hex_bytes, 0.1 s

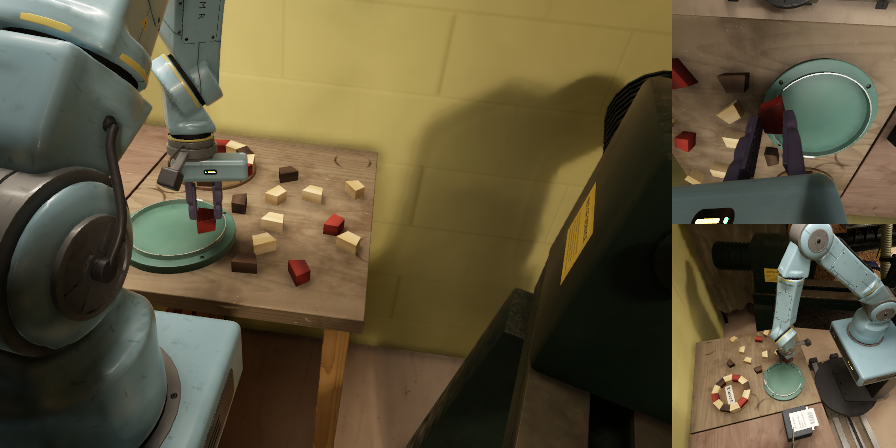R -178 425 609, 3 98 -17, -99 0 -16, 24. Camera 513, 5 58 81, 100 -8 0

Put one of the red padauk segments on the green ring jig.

78D91A7F181A80C753FFF
